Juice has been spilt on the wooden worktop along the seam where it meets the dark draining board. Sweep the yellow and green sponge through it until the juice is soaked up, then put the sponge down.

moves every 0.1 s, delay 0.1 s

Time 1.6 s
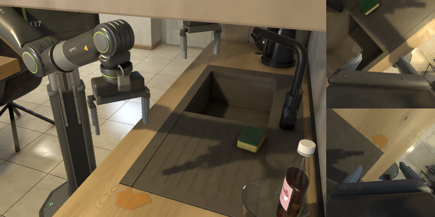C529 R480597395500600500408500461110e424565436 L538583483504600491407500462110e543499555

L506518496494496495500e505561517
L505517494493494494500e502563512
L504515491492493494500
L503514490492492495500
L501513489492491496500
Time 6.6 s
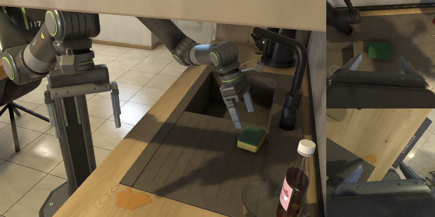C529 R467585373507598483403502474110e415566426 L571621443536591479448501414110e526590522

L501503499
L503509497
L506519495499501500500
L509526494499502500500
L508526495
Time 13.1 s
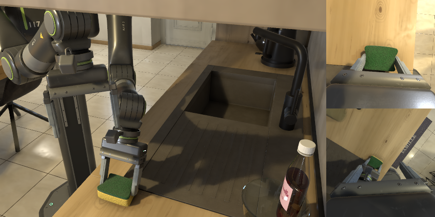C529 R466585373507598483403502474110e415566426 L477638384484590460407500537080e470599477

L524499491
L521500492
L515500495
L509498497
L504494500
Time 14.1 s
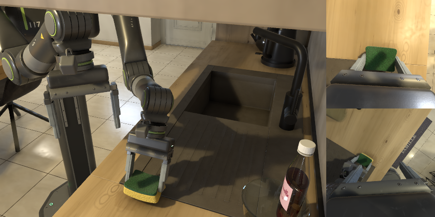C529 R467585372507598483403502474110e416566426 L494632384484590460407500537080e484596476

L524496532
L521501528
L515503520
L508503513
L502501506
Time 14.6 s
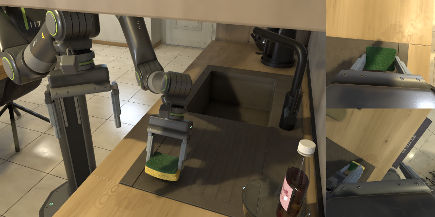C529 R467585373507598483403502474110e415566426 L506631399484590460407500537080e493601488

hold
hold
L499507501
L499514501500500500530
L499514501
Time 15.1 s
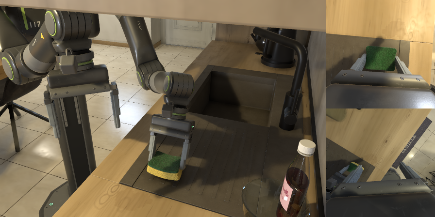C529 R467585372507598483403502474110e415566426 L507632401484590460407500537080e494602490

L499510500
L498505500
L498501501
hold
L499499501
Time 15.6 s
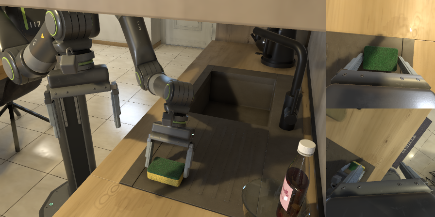C529 R467585373507598483403502474110e415566426 L507638401484590460407500537109e493602491

hold
hold
L499494503
L500487505
L502477509
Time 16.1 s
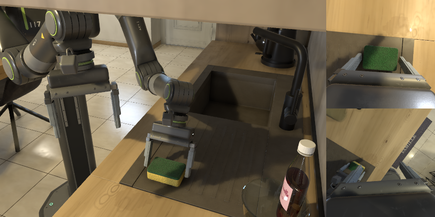C529 R467585372507598483403502474110e415566426 L507637401484590460407500537110e493602491

L504468512
L505465514
L504467513
L502475510
L501484506
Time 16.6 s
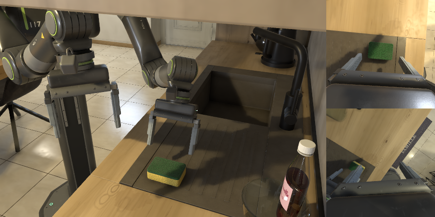C529 R467585373507598483403502474110e415566426 L510621407484590460407500537110e499601494

L499492502
hold
L498498501
hold
L499499501
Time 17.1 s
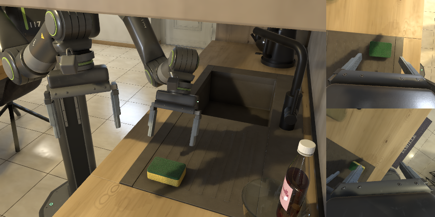C529 R467585372507598483403502474110e415566426 L510617409484590460407500537110e501600494

hold
hold
hold
hold
hold
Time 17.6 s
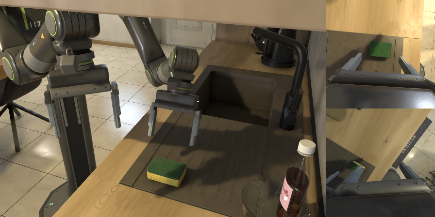C529 R467585372507598483403502474110e415566426 L510617409484590460407500537110e501600494

hold
hold
hold
hold
hold
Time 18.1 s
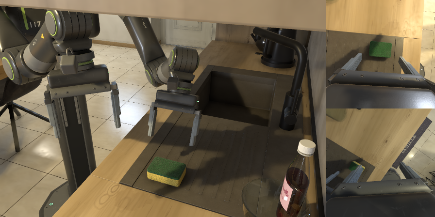C529 R467585373507598483403502474110e415566426 L510617409484590460407500537110e501600494

hold
hold
hold
hold
hold
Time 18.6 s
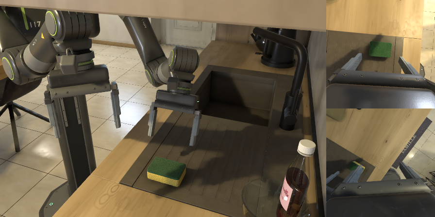C529 R467585373507598483403502474110e415566426 L510617409484590460407500537110e501600494

done
